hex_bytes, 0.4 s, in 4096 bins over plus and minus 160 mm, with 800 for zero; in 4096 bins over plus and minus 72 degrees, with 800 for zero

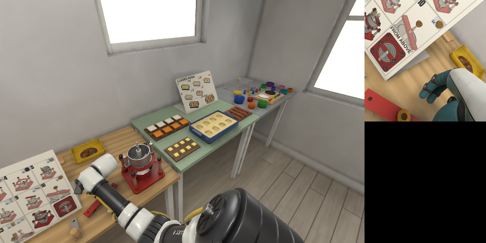R -381 654 423, 0 100 0, -89 0 46, 43, tips 15 19 124, 23 77 125, 6 77 125, -10 40 66, -21 40 59. Base. Camera 747, 0 56 83, 100 0 0

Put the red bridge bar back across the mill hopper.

82B80B94180C8037FB8D38007AB80780081281380081381380B7F380E7FC7F2801800800800
